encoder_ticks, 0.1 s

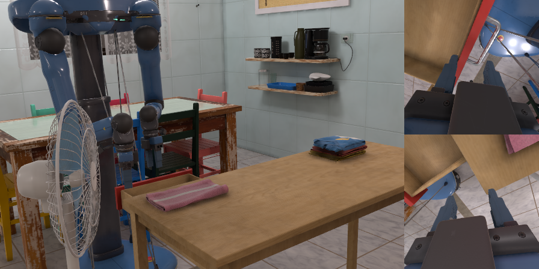R joints -15 9 99 2 -109 -53, 461 -102 834, -4 3 -100, 94 -35 -5, 58. L joints -33 -30 129 -4 -93 -44, 246 125 807, 12 0 -99, -97 -23 -11, 48. Torso joints 687. Base. Camera 1888 -726 1348, -81 55 -22, 57 82 -4
1873,2147,3171,2074,803,1441,58,1672,1701,3513,2005,994,1546,48,687,0,0,2048

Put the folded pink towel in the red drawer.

1875,2170,3141,2077,812,1514,58,1757,1767,3496,2017,944,1534,58,687,0,0,2048
